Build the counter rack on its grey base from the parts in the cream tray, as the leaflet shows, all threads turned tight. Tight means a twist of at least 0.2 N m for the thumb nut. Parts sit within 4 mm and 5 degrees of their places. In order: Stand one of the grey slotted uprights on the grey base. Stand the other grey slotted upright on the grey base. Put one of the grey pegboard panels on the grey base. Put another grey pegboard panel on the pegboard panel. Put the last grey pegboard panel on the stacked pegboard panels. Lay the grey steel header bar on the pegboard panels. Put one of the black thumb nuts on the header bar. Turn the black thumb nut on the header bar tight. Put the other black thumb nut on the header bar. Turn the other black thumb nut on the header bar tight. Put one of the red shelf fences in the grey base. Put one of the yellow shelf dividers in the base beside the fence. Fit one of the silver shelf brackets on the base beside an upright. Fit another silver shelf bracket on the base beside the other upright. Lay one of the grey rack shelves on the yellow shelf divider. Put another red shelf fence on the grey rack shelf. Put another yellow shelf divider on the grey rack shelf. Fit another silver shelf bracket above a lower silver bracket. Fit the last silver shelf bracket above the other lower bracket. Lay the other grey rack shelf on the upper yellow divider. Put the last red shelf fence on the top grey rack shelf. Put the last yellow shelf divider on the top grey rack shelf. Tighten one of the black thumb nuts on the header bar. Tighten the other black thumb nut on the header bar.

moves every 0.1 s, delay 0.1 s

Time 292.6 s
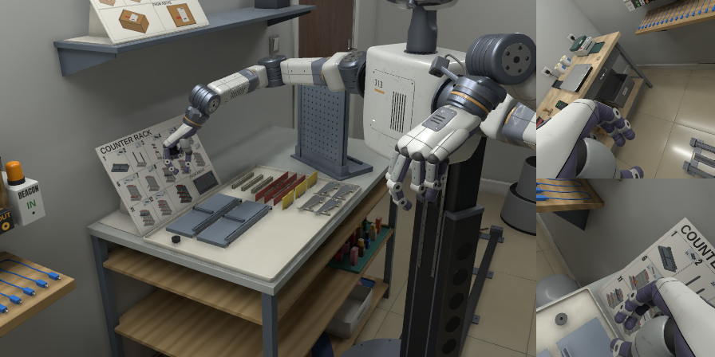C524 R432651607511599487401512501017t515531625i524563625m506563626r490540566l478539559e503592679 L556584425500600500592500538033t515477625i524430625m506429625r490460566l479461559e649578443

R495560464507500506500e477523459
R498551468506498506500e482519463
R500541472504498505500e486515468
R501531478503498505500e490511475
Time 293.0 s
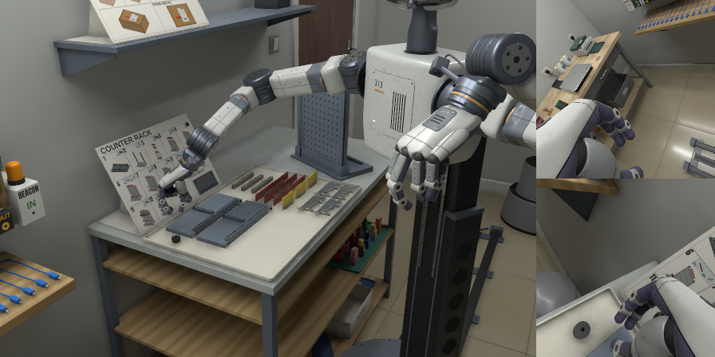C524 R429678592504600497400504502017t515531625i524563625m506563626r490540566l478538559e492602660 L557584425500600500592500538033t515477625i524430625m506429625r490460566l479461559e649578443

R502520483502498504500e494508482
R501511490
R500505496
hold
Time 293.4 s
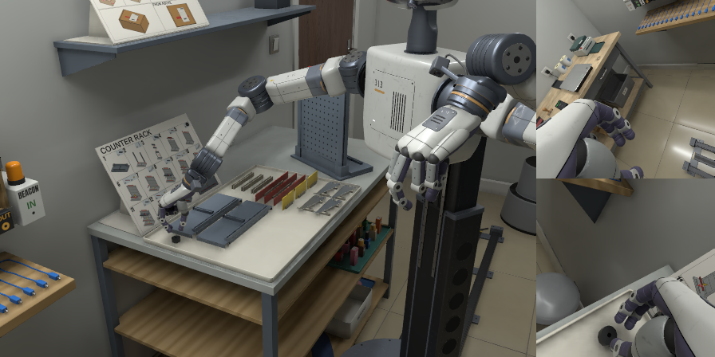C524 R430685586500600500400500500017t515531625i524563625m506563626r490540566l478539559e490604655 L557584425500600500592500538033t515477625i524430625m506429625r490460566l479461559e649578443

hold
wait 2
Rt500495500i500505500m500505500
Rt500488500i500512500m500511500
hold
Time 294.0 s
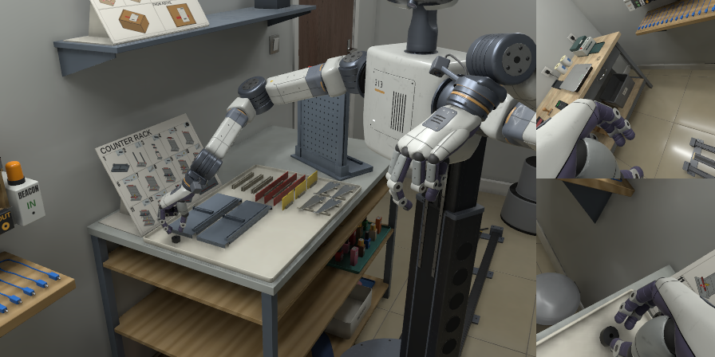C524 R430685586500600499400500500019t515530625i524564625m506564626r490540566l478538559e490604654 L557584425500600500592500538033t515477625i524430625m506429625r490460566l479461559e649578443

hold
hold
hold
hold
hold
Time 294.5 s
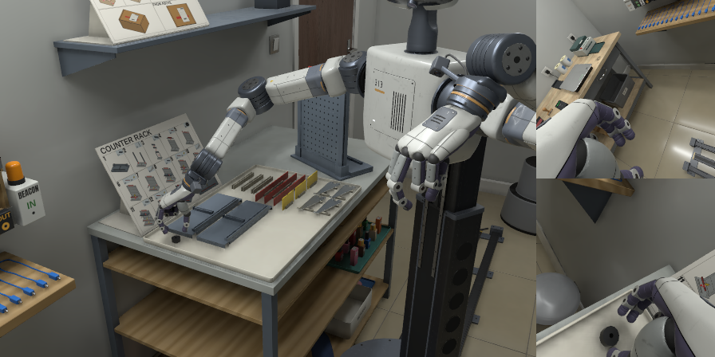C524 R430685586500600499400500500040t515519625i524575625m506574626r490540566l478539559e490604654 L557584425500600500592500538033t515477625i524430625m506429625r490460566l479461559e649578443

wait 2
R501503500
R501507500501499500500
R501511500
R501513500
R500514500
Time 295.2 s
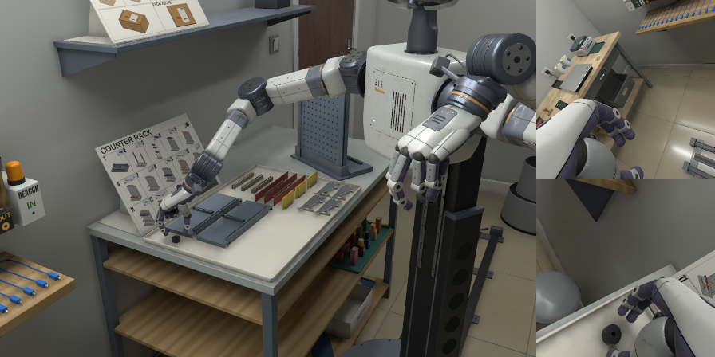C524 R430688586500600500400500499040t515519625i524575625m506574626r490540566l478538559e490605654 L557584425500600500592500538033t515477625i524430625m506429625r490460566l479461559e649578443

R500512499
R500509500
R500506500
R500503500
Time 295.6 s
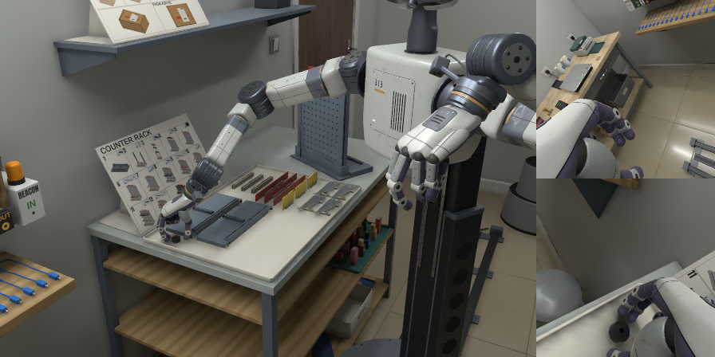C524 R430692586500600500400500499040t515519625i524575625m506574626r490540566l478538559e491608652 L557584425500600500592500538033t515477625i524430625m506429625r490460566l479461559e649578443

hold
hold
Rt500507500i500495500m500494500
hold
Rt500507500i500495500m500494500
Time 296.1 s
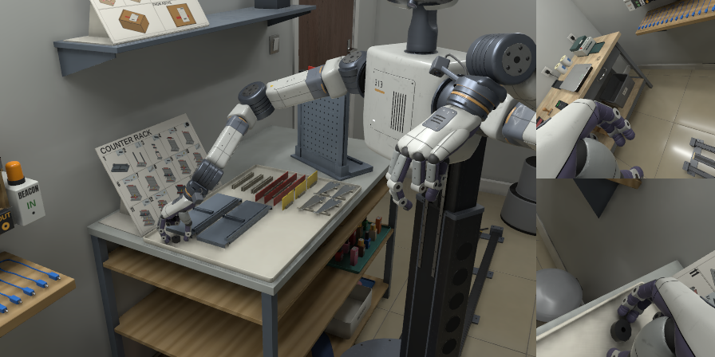C524 R430693586500600500400500499038t515520625i524573625m506573626r490540566l478539559e491608652 L557584425500600500592500538033t515477625i524430625m506429625r490460566l479461559e649578443

Rt500506500i500495500m500494500
Rt500505500i500495500m500494500
Rt500505500i500495500m500494500
Rt500500499i500495500m500499499
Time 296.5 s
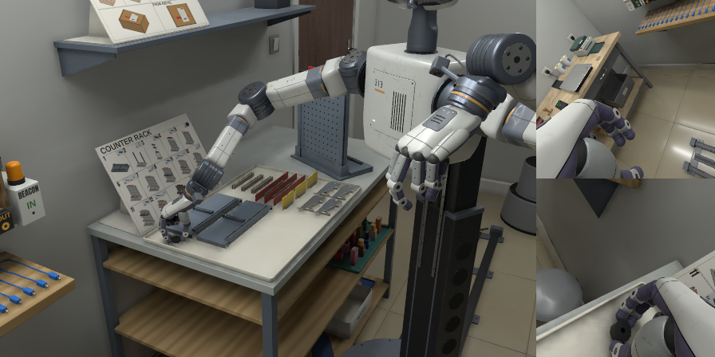C524 R430693586500600500400500499022t515528625i524566625m506565626r490540566l478538559e491608652 L557584425500600500592500538033t515477625i524430625m506429625r490460566l479461559e649578443

Rt500500499i500494500
Rt500507498i499498499m500496498
Rt501515497i499497498m500493498r500501498l501501498
Rr500500497l501501497
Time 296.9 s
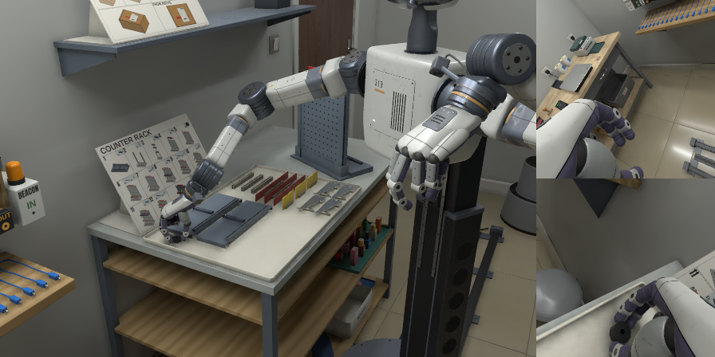C524 R430693586500600500400500499021t515527624i524563626m506564625r490540566l478539559e491608652 L557584425500600500592500538033t515477625i524430625m506429625r490460566l479461559e649578443

Rt502514497i499495499m500493498r500500497
Ri499494498m500492497r500500497l501500497
Rt501514496i499493498m500491497r500500497
Rr500500497l500500498
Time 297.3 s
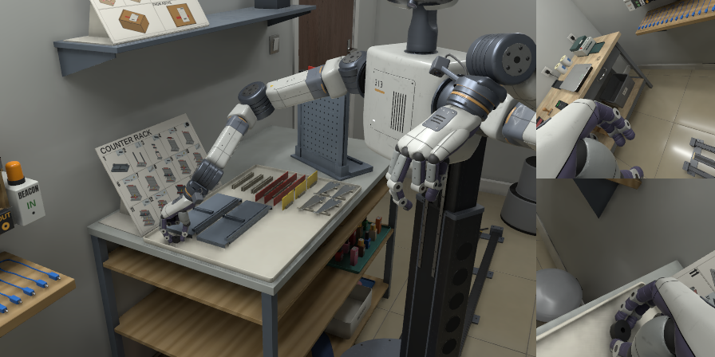C524 R430693586500600500400500499019t515530625i524564625m506564626r490540562l479539556e491608652 L557584425500600500592500538033t515477625i524430625m506429625r490460566l479461559e649578443

Rr500500497l500500498
R500499500t501515495l500500498
R500496500m500491496r500501497l500501498
R500491500t501516495
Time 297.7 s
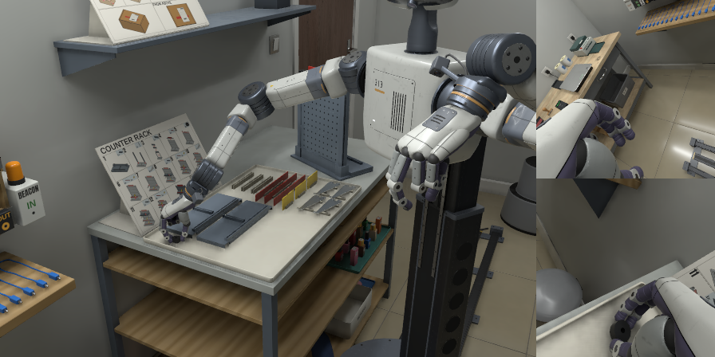C524 R430693586500600500400500499018t515530625i524564625m506563626r490540559l479539553e491608652 L557584425500600500592500538033t515477625i524430625m506429625r490460566l479461559e649578443

R500486500i499493498m499490496l500501499
R500485501r499501499l500501499
R500488501t501517495
R501494500r500501499l500501499
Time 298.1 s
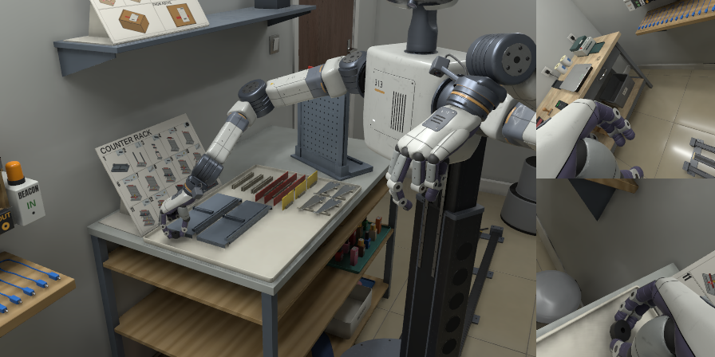C524 R430689586500600500400500499018t515530624i524564625m506563625r490541557l478541552e491606654 L557584425500600500592500538033t515477625i524430625m506429625r490460566l479461559e649578443

R500498500i498492498r500502499
Rm500490496
Rt501518495
hold
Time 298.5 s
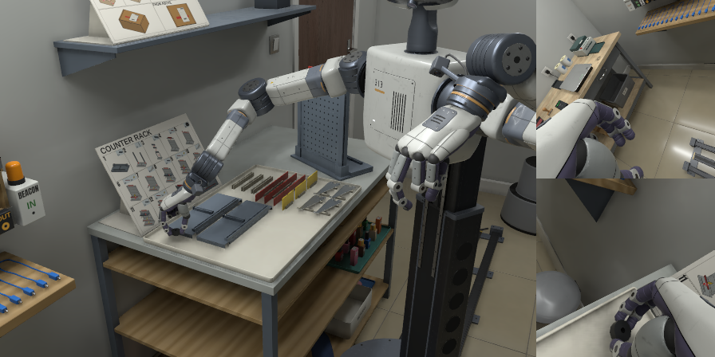C524 R430687586500600500400500499018t515530624i524564625m506563625r490543556l478542551e491605654 L557584425500600500592500538033t515477625i524430625m506429625r490460566l479461559e649578443

R500499500
R502494499500498501500
R505488499501496502500e499491505
R510476498502492503500
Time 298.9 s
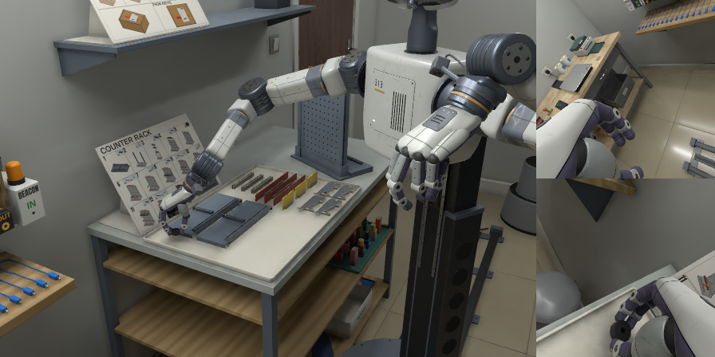C524 R430686586500600500400500498018t515530625i524564625m506563625r490543556l478542551e491605655 L557584425500600500592500538033t515477625i524430625m506429625r490460566l479461559e649578443

R515465498503488504500
R520454496503484504500
R523449495503482504500
R524445494504481505500
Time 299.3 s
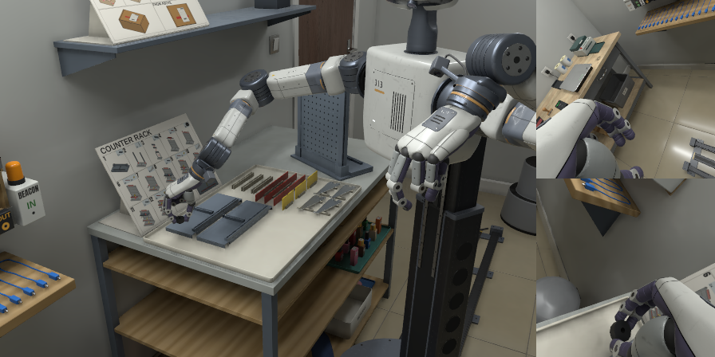C524 R436671585494600504402494480018t515530625i524564625m506563625r490543556l478542551e493596663 L557584425500600500592500538033t515477625i524430625m506429625r490460566l479461559e649578443

R525446493504482505500e507475519
R525446492504482504500
R526447491504482503500
R527448491504482503500
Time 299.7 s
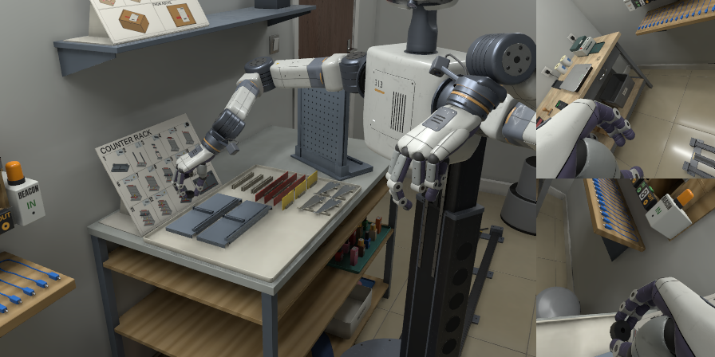C524 R445652582486599506409490459018t515530625i524564625m506563625r490543556l478542551e495589669 L557584425500600500592500538033t515477625i524430625m506429625r490460566l479461559e649578443

R528448490504482503500t500518494m500489495
R528448489505482503500
R528450487505482503500
R530450486505482502500e499481498
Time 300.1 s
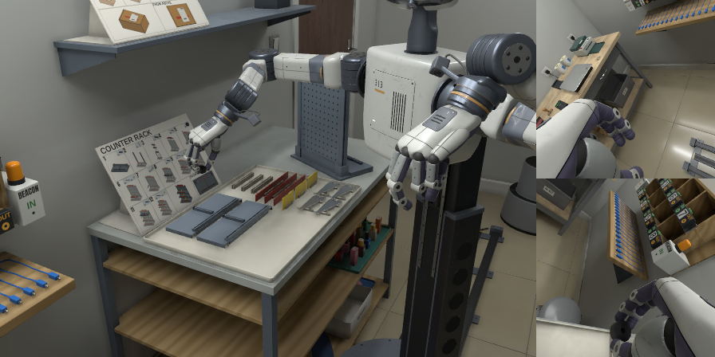C524 R455632579480598508423489438018t515530625i524563625m506563625r490543556l478542551e497583673 L557584425500600500592500538033t515477625i524430625m506429625r490460566l479461559e649578443

R531451485505482501500e497478495
R531452484505482501500
R532454482504482500500
R533456480504482499500
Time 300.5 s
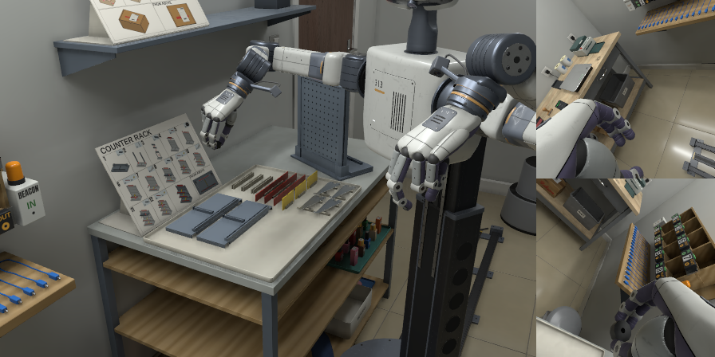C524 R467612573475596509441492420018t515530625i524563625m506563625r490543556l478542551e496575671 L557584425500600500592500538033t515477625i524430625m506429625r490460566l479461559e649578443

R534458478505482499500
R536460476505482499500
R537463473504482498500e489474471
R539467470504481496500
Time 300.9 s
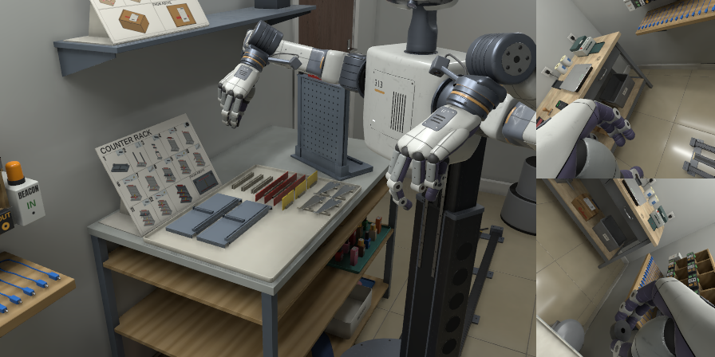C524 R481595565473596509462498407018t515530625i524563625m506563625r490543556l478542551e492567663 L557584425500600500592500538033t515477625i524430625m506429625r490460566l479461559e649578443

R539473468504481495500
R536481468503483495500
R531487470501486495500
R522493478501490495500
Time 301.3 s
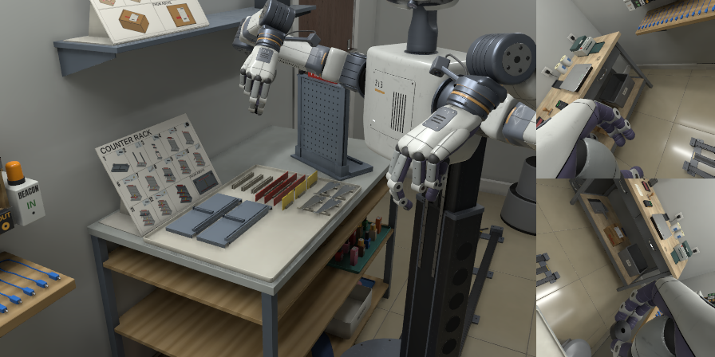C524 R496584552477597507486504401018t515530625i524563625m506563625r490543556l478542551e487558649 L557584425500600500592500538033t515477625i524430625m506429625r490460566l479461559e649578443

R514497486500493496500
R506499493
R502500498
hold
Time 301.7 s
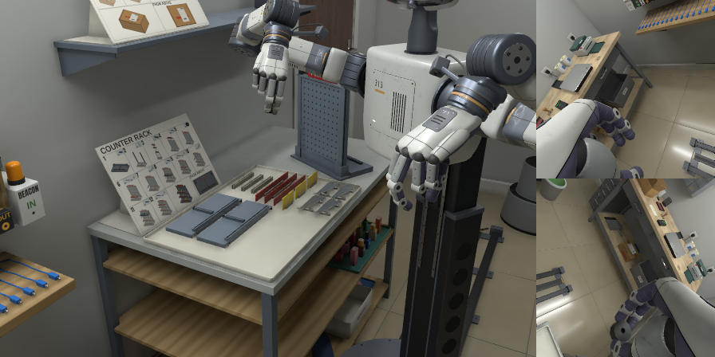C524 R503582545481598506497505400018t515530625i524563625m506563625r490543556l478542551e485557641 L557584425500600500592500538033t515477625i524430625m506429625r490460566l479461559e649578443

hold
hold
B500499500
B497498497
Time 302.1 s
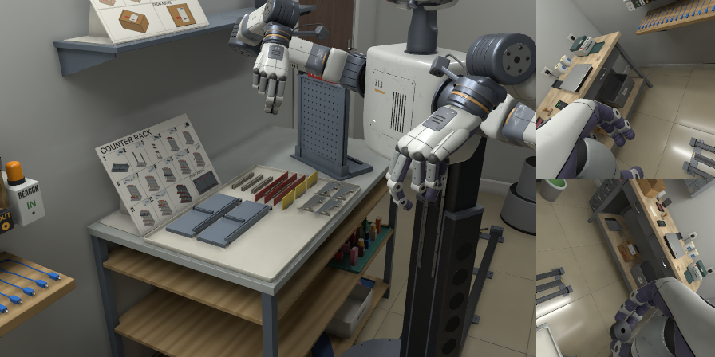C524 R503582545481598505497505400018t515530625i524563625m506563625r490543556l478542551e485557642 L557584425500600500592500538033t515477625i524430625m506429625r490460566l479461559e649578443

B491495493
B484489487
B478484482
B472481477
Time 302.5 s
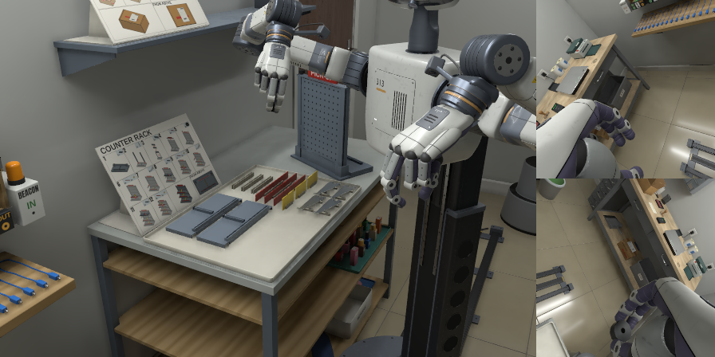C524 R504582552481598506495505400018t515530625i524563625m506563625r490543556l478542551e489557647 L555585430500600500593500536033t515477625i524430625m506429625r490460566l479461559e649578446

B467477473
B462472468
B458467464
B456463461
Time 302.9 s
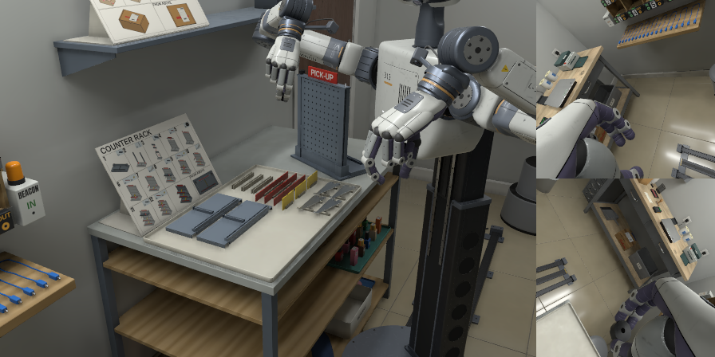C524 R511582577482598508486505401018t515530625i524563625m506563625r490543556l478542551e503557671 L551584452500600500596500527033t515477625i524430625m506429625r490460566l479461559e646578457

B453459458
B451455455
B451451454
B451448453
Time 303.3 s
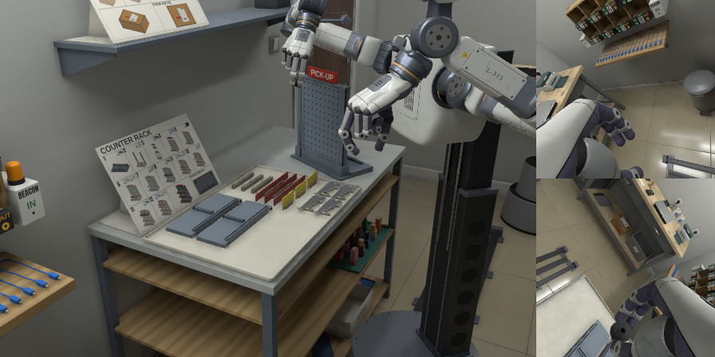C524 R523582615483598510473505404018t515530625i524563625m506563625r490543556l478542551e525557707 L546584486500600500599500515033t515477625i524430625m506429625r490460566l479461559e642577477

B452446453
B454444452
B456443452
B460443454
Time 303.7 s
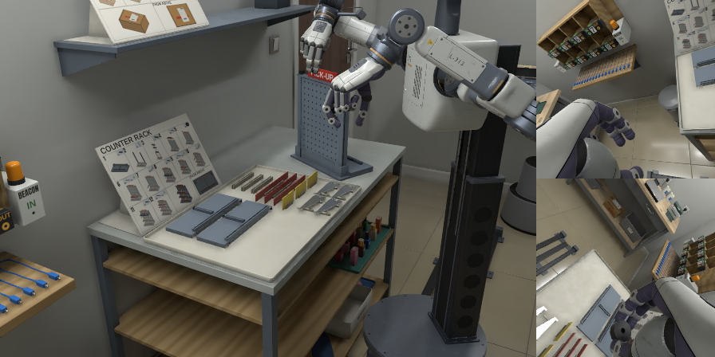C524 R538582657484598512460505408018t515530625i524563625m506563625r490543556l478542551e554557748 L543584526500600500600500501033t515477625i524430625m506429625r490460566l479461559e637577504

B464444456
B467447458
B471450461
B477454465
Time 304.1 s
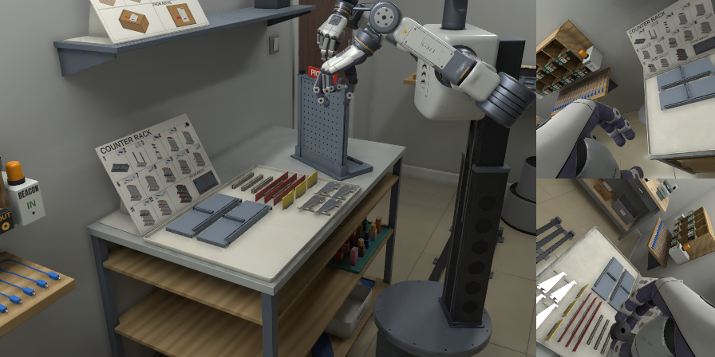C524 R554582696486598514449505414018t515530625i524563625m506563625r490543556l478542551e583557784 L542584565500600499599500488033t515477625i524430625m506429625r490460566l479461559e632577531

B480458468
Rt501517495m500488495 B483464472
B487470478
R500500497501500500500 B491477483
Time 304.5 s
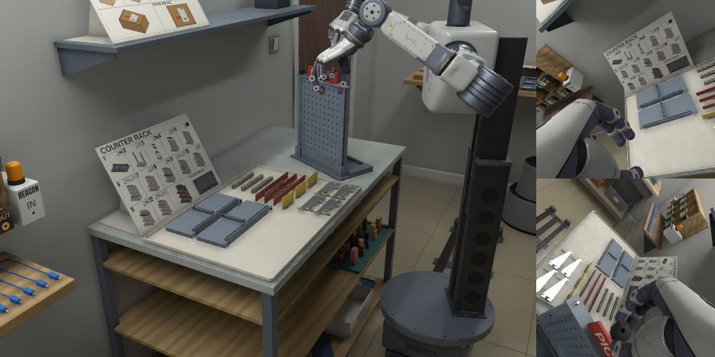C524 R566582722487598515441505419018t515530625i524563625m506563625r490543556l478542551e604557809 L542584593500600499598500479033t515477625i524430625m506429625r490460566l479461559e628577552

R499500497 B494484488
B496491493
hold
hold
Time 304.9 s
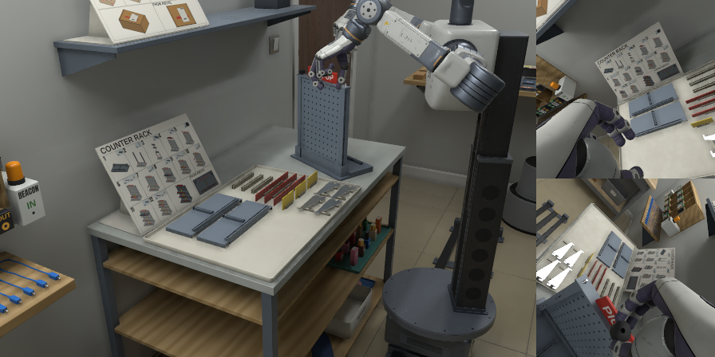C524 R570582731488598516439505421018t515530625i524563625m506563625r490543556l478542551e613557818 L542584603500600499597500476033t515477625i524430625m506429625r490460566l479461559e627578561

hold
hold
hold
hold
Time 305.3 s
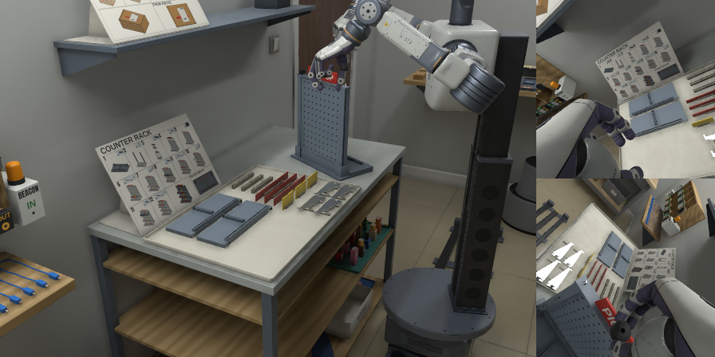C524 R570582730488598516439505421018t515530625i524563625m506563625r490543556l478542551e613557818 L542584602500600500597500476033t515477625i524430625m506429625r490460566l479461559e627578561

hold
hold
hold
R500501495499499499500
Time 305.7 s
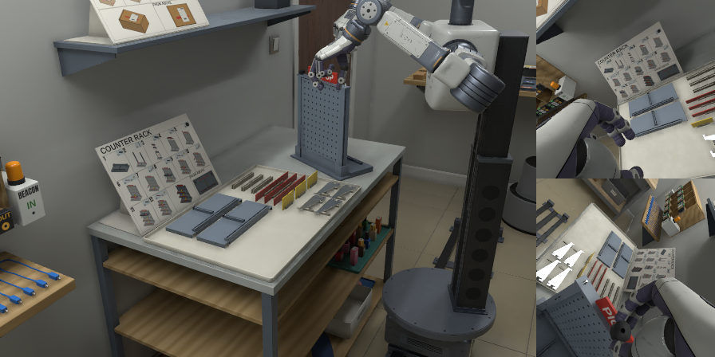C524 R570582731488598516439505421018t515530625i524563625m506563625r490543556l478542551e613557818 L542584602500600500597500476033t515477625i524430625m506429625r490460566l479461559e627578561

R500503489498497498500
R499508477497494497500
R498514468496491496500
R497522462494490495500
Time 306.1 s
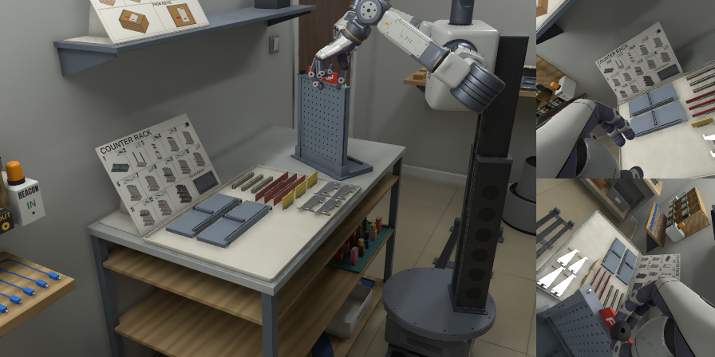C524 R570584725490599513443505418018t515530625i524563625m506563625r490543556l478542551e610557816 L542584602500600500597500476033t515477625i524430625m506429625r490460566l479461559e627578561

R496526461493490494500
R496528467493492495500
R496527475494494497500e487518490
R497524483495496498500
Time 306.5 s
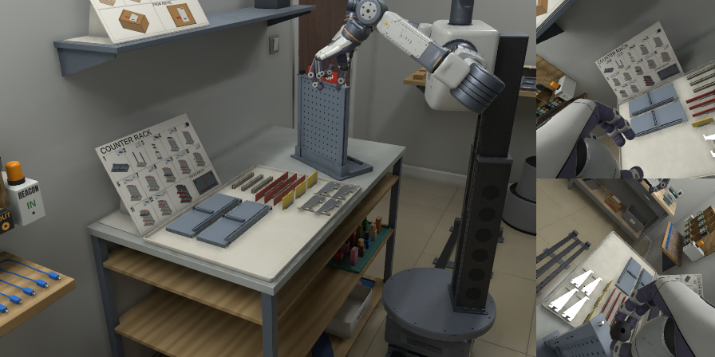C524 R568594710496600504454501411018t515530625i524563625m506563625r490543556l478542551e601564809 L542584602500600500597500476033t515477625i524430625m506429625r490460566l479461559e627578561

R498519490497498499500
R499513495498499499500
R500508498
R500504499
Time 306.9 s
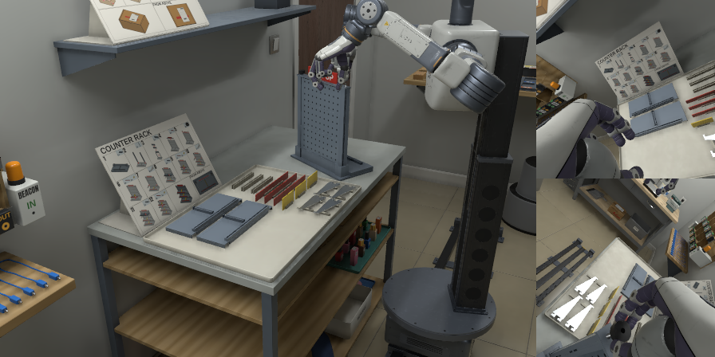C524 R568601706498600500457499410018t515530625i524563625m506563625r490543556l478542551e598569807 L542584602500600500597500476033t515477625i524430625m506429625r490460566l479461559e627578561

hold
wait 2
R500500501
R500501501501501499500
R500502500501502498500
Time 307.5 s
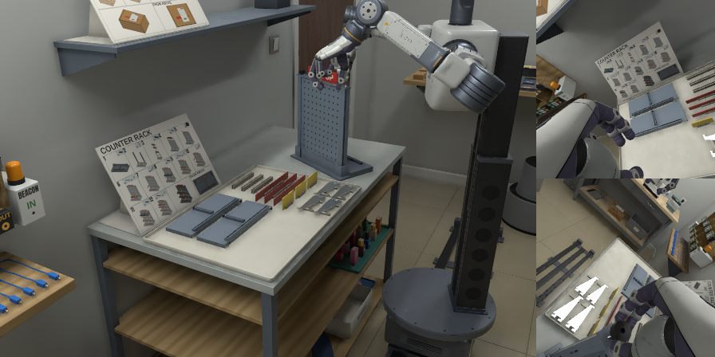C524 R568602706498600499457498410018t515530625i524563625m506563625r490543556l478542551e598570807 L542584602500600500597500476033t515477625i524430625m506429625r490460566l479461559e627578561

R500503500
R500504500
R500504500
R500504500t502517495m500488494
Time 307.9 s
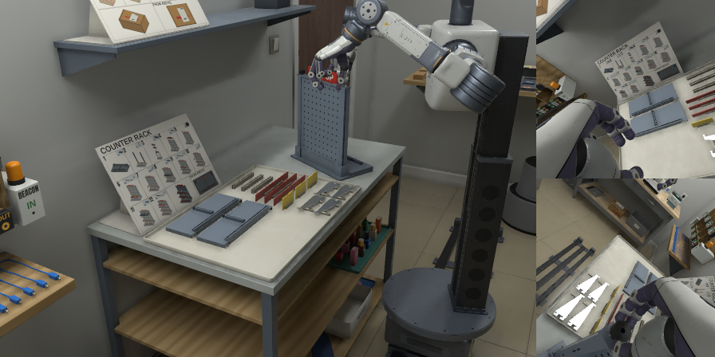C524 R568603706499600500455500411018t515530625i524563625m506563625r490543556l478542551e598570807 L542584602500600500597500476033t515477625i524430625m506429625r490460566l479461559e627578561

R500505500
R500505500
hold
R500503500
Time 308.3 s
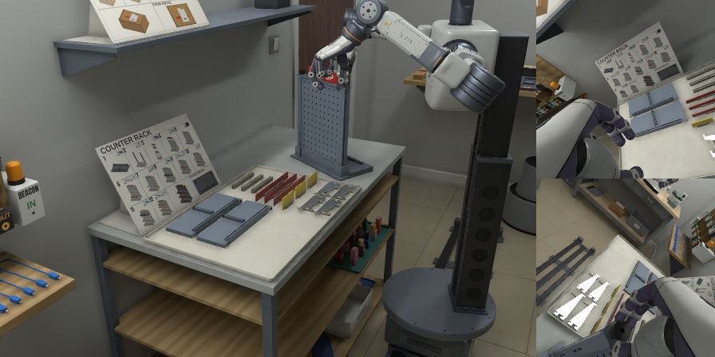C524 R568605706499600500455500411018t516529625i524563625m506562625r490543556l478542551e598571807 L542584602500600500597500476033t515477625i524430625m506429625r490460566l479461559e627578561

R500503500
hold
hold
R500502500500509500500t501520494m499488495
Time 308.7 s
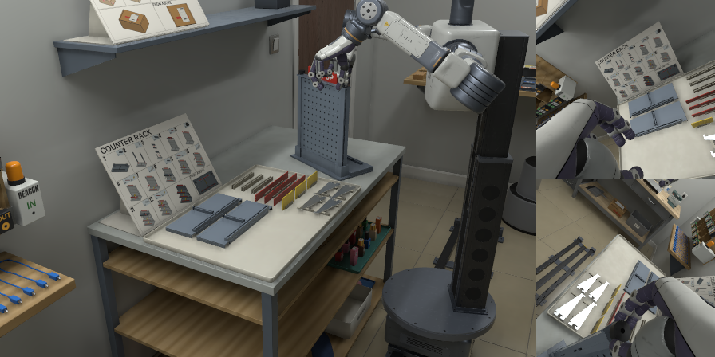C524 R568606706499600500455500411018t516529625i524563625m506562625r490543556l478542551e598572807 L542584602500600500597500476033t515477625i524430625m506429625r490460566l479461559e627578561

R500502500500520500500i499492497m499487494
R500501500500534500500
R500501500500543500500
R500501500500548500500e490474478
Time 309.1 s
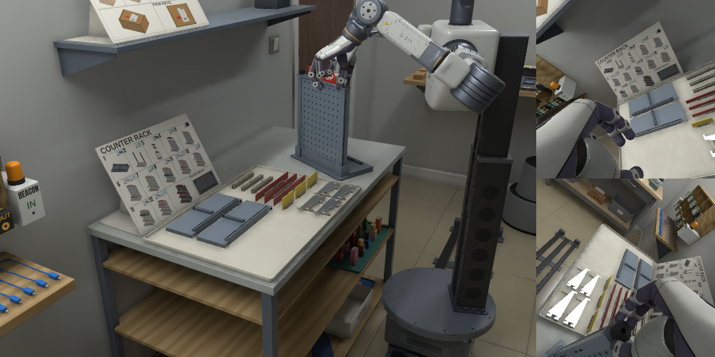C524 R568606706500600500435500424017t515530625i524563625m505562624r490543556l478542551e598569806 L542584602500600500597500476033t515477625i524430625m506429625r490460566l479461559e627578561

R500501500500550500500
R500501500500551500500
R500501500500549501500
R500500500500541501500e487483462
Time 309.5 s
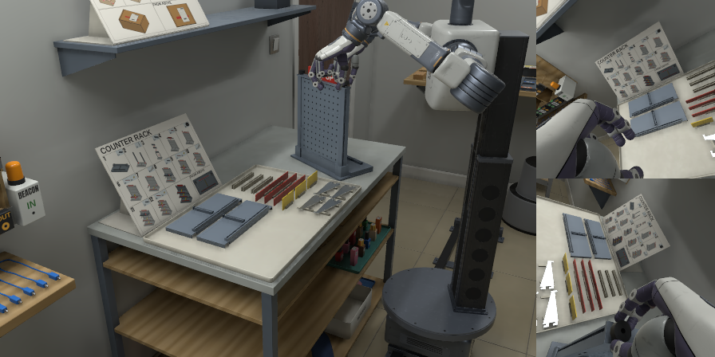C524 R568606706500600500402500480017t514530625i524563625m505562624r490543556l478542551e593559795 L542584602500600500597500476033t515477625i524430625m506429625r490460566l479461559e627578561

R500500500500530500500
R500500500500517500500
hold
hold
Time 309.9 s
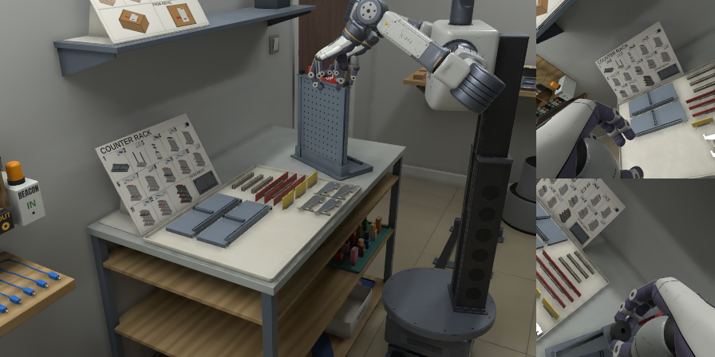C524 R568606706499600500403500523017t514530625i524563625m505562624r490543556l478542551e589555784 L542584602500600500597500476033t515477625i524430625m506429625r490460566l479461559e627578561

hold
hold
R501500500501499500500t501511497i499496499m500494497
R501500499500497499500t500499500i500499500m500499500
R501501499500488499500t500498500i500502500m500502500
